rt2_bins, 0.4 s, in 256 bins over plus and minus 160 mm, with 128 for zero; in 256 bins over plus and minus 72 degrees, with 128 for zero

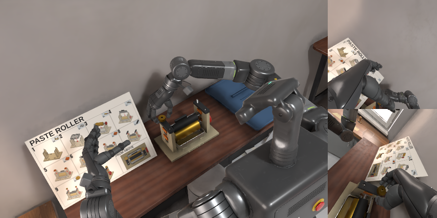R 503 125 166, -1 -1 -100, 13 99 -1, 34, tips 15 22 124, 21 71 125, 4 71 125, -13 72 122, -27 74 110. L 355 366 360, 47 -88 6, -88 -47 -3, 96, tips 15 12 123, 21 -106 124, 4 -106 125, -13 -107 122, -28 -104 102. Base. Camera -253 456 1002, 66 -30 -69, -51 -85 -11

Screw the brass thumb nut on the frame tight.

0 128 128 128 128 128 187 182 129 132 128 128 124 128 128 124 128 128 123 128 128 125 128 128 128 128 128 128 128 0 128 128 128 128 128 128 128 128 128 128 128 128 128 128 128 128 128 128
